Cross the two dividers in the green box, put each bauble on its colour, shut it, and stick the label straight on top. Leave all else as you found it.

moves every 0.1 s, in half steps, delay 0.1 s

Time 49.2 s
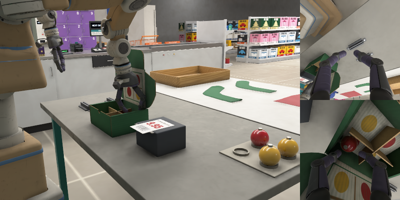C514 R482566501516598510409511539045t500469646i500530646e489467451 L400538563518598501496500600018t500517646i500483647e339455577

R505440448497500506500
R507464419494500508500
R509482398493500510500
R519492391493500510500
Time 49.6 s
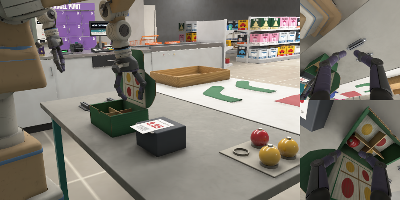C514 R483556489513599508408509539045t500469646i500530646e496461439 L400538563518598501496500600018t500517646i500483647e339455577

R529492395493500510500e539492408
R542496400491500511500e532494407
R554498407491500511500e526500407
R565500415493502510500e519506414
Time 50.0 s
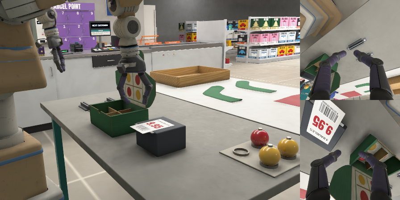C514 R490555468505600504408504538045t500469646i500530646e504460419 L400538563518598501496500600018t500517646i500483647e338455577

R573500423496506507500e512508421
R571502435500516500500
R568504447503528492500
R568504455506534486500
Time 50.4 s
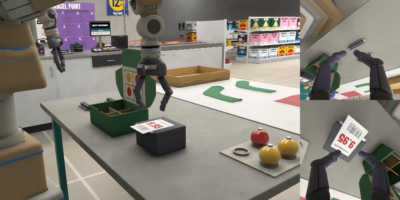C514 R505556453502600502411501545045t500469646i500530646e505462403 L400538563518598501496500600018t500517646i500483647e338455577

R568506458509536486500
R570506459509536486500
R570508459509536486500
R571506461507536484500
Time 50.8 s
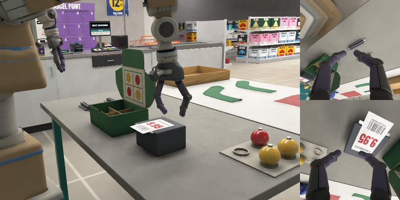C514 R520557445513599506426505567045t500469646i500530646e505465392 L400538563518598501496500600018t500517646i500483647e338455577

R572506459509538486500
R570506459507536487500
R570508459507536487500
R569506462507536484500
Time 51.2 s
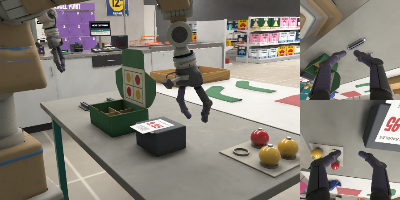C514 R535559437523597506446507584045t500469646i500530646e504469385 L400538563518598501496500600018t500517646i500483647e338455577

R571506461509538486500
R568506461509536486500
R569506462509536486500
R571506461507536484500
